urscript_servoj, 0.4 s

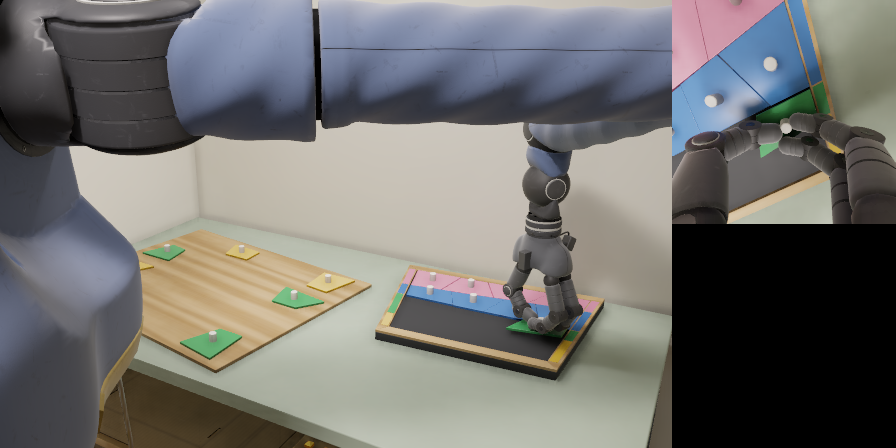R joints 100 82 -119 97 -72 -3 -113, 574 -740 31, -1 -4 -100, -80 -60 3, 1, tips 0 -13 158, 15 15 161, -15 4 157. Torso joints 751. Base. Camera -516 -470 600, 94 8 -33, 8 -100 0
servoj([1.7377, 1.4368, -2.0729, 1.6884, -1.2553, -0.0573, -1.9657])
rq_move(254)
set_thumb([0.000, -0.013, 0.158])
set_index([0.015, 0.015, 0.161])
set_middle([-0.015, 0.004, 0.157])
set_torso([0.751])
set_base([0.000, 0.000, 0.0000])

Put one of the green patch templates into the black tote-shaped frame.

servoj([1.7249, 1.4326, -2.0752, 1.6778, -1.2381, -0.0566, -1.9716])
rq_move(255)
set_thumb([0.000, -0.008, 0.155])
set_index([0.015, 0.008, 0.157])
set_base([0.000, 0.000, -0.0001])
